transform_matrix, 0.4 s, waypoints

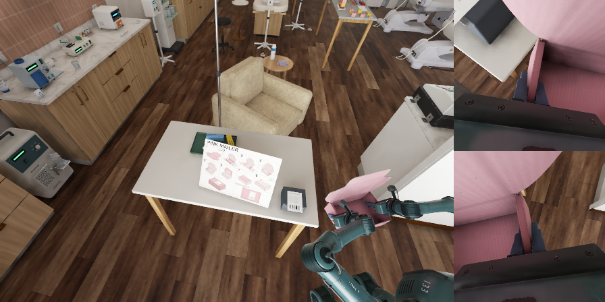R 470 -138 920, 55 -1 -84, -2 -100 0, 9. L 472 92 920, 55 -1 -83, -3 -100 -1, 9. Base. Camera 220 722 1929, 62 -18 -76, -29 -96 0
right matrix: 0.836 -0.020 0.549 0.470 -0.016 -1.000 -0.013 -0.138 0.549 0.002 -0.836 0.920; gripper: 0.009
left matrix: 0.834 -0.028 0.551 0.472 -0.026 -1.000 -0.011 0.092 0.551 -0.005 -0.835 0.920; gripper: 0.009
base: 0.000 0.000 0.000

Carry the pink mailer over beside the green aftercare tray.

right matrix: 0.836 -0.009 0.549 0.470 -0.003 -1.000 -0.011 -0.138 0.549 0.007 -0.836 0.920; gripper: 0.007
left matrix: 0.838 -0.022 0.545 0.472 -0.021 -1.000 -0.009 0.093 0.545 -0.004 -0.838 0.920; gripper: 0.007
base: -0.008 0.019 -0.025
